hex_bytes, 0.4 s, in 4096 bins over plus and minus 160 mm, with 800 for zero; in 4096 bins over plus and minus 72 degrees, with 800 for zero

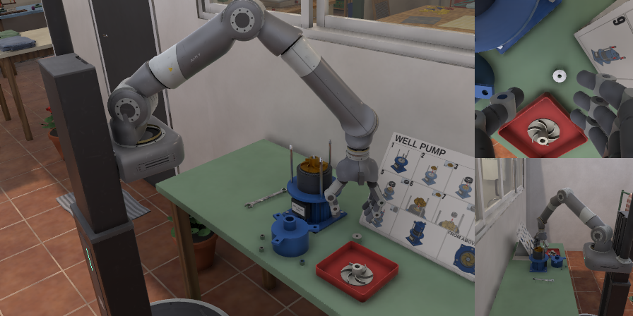R 276 784 1160, -1 100 0, 100 1 -3, 67, tips 0 -53 176, 30 38 178, 0 37 178, -30 36 178. Camera 891, -4 45 89, 100 8 0

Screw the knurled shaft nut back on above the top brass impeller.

80A86EA638037FE616B978008AC8008007CD8018007DA8018007E7800
